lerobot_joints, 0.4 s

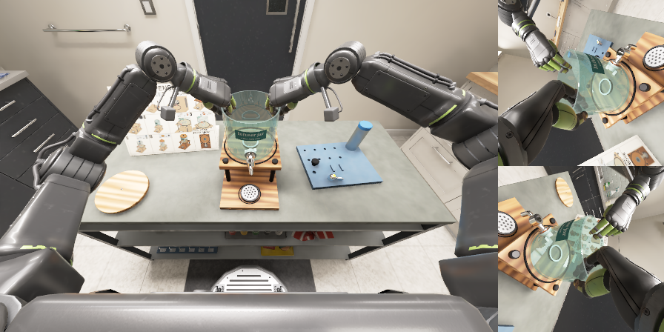R joints 92 42 -81 95 94 -54 -46, 567 -93 286, 50 -1 -86, 2 100 0, 2, tips 15 37 124, 24 53 126, 7 54 125, -10 43 56, -22 42 51. L joints 70 32 -47 94 77 -76 -50, 567 87 286, 50 -1 -86, 1 100 0, 2, tips 15 -41 123, 24 -58 125, 6 -58 124, -10 -43 56, -22 -42 51. Torso joints 457. Base. Head 0 52. Camera 99 0 600, 62 0 -78, 0 -100 0
{"right_j1.pos": 92.5, "right_j2.pos": 41.9, "right_j3.pos": -80.9, "right_j4.pos": 95.1, "right_j5.pos": 94.0, "right_j6.pos": -53.9, "right_j7.pos": -45.8, "right_grip.pos": 2, "right_thumb_x.pos": 14.6, "right_thumb_y.pos": 36.6, "right_thumb_z.pos": 123.8, "right_index_x.pos": 24.0, "right_index_y.pos": 53.1, "right_index_z.pos": 125.8, "right_middle_x.pos": 7.0, "right_middle_y.pos": 53.7, "right_middle_z.pos": 125.0, "right_ring_x.pos": -9.9, "right_ring_y.pos": 43.2, "right_ring_z.pos": 56.1, "right_little_x.pos": -21.7, "right_little_y.pos": 41.6, "right_little_z.pos": 51.2, "left_j1.pos": 69.8, "left_j2.pos": 31.7, "left_j3.pos": -46.6, "left_j4.pos": 94.0, "left_j5.pos": 77.0, "left_j6.pos": -76.0, "left_j7.pos": -50.0, "left_grip.pos": 2, "left_thumb_x.pos": 14.7, "left_thumb_y.pos": -40.7, "left_thumb_z.pos": 123.0, "left_index_x.pos": 24.1, "left_index_y.pos": -57.5, "left_index_z.pos": 124.5, "left_middle_x.pos": 5.7, "left_middle_y.pos": -57.7, "left_middle_z.pos": 124.4, "left_ring_x.pos": -10.3, "left_ring_y.pos": -42.9, "left_ring_z.pos": 56.1, "left_little_x.pos": -22.2, "left_little_y.pos": -41.5, "left_little_z.pos": 50.5, "t1.pos": 457.1, "forward.pos": 0.0, "left.pos": 0.0, "turn_left.pos": 0.0, "pan.pos": 0.0, "tilt.pos": 51.5}

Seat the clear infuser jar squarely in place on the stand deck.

{"right_j1.pos": 92.4, "right_j2.pos": 41.9, "right_j3.pos": -81.1, "right_j4.pos": 95.2, "right_j5.pos": 94.0, "right_j6.pos": -54.0, "right_j7.pos": -45.8, "right_grip.pos": 35, "right_thumb_x.pos": 14.6, "right_thumb_y.pos": 23.4, "right_thumb_z.pos": 123.8, "right_index_x.pos": 23.9, "right_index_y.pos": 72.7, "right_index_z.pos": 124.8, "right_middle_x.pos": 6.9, "right_middle_y.pos": 70.8, "right_middle_z.pos": 125.0, "right_ring_x.pos": -9.9, "right_ring_y.pos": 42.6, "right_ring_z.pos": 59.7, "right_little_x.pos": -21.4, "right_little_y.pos": 39.9, "right_little_z.pos": 55.9, "left_j1.pos": 69.8, "left_j2.pos": 31.8, "left_j3.pos": -46.6, "left_j4.pos": 94.0, "left_j5.pos": 77.0, "left_j6.pos": -76.1, "left_j7.pos": -50.0, "left_grip.pos": 34, "left_thumb_x.pos": 14.7, "left_thumb_y.pos": -23.6, "left_thumb_z.pos": 124.0, "left_index_x.pos": 24.2, "left_index_y.pos": -70.8, "left_index_z.pos": 125.5, "left_middle_x.pos": 5.8, "left_middle_y.pos": -70.4, "left_middle_z.pos": 125.3, "left_ring_x.pos": -10.3, "left_ring_y.pos": -40.4, "left_ring_z.pos": 60.8, "left_little_x.pos": -21.7, "left_little_y.pos": -39.4, "left_little_z.pos": 54.1, "t1.pos": 457.1, "forward.pos": 0.0, "left.pos": -0.3, "turn_left.pos": 0.0, "pan.pos": 0.0, "tilt.pos": 51.5}
